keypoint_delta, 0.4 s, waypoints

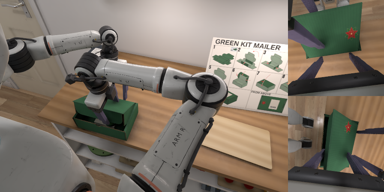R -133 547 413, 6 98 18, 29 -19 94, 93. L -144 574 524, -4 97 -24, -95 3 30, 110. Base. Camera 647, 0 75 67, 100 0 0

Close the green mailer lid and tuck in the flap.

R500501502503501510501497501 L500500501500500499500501499
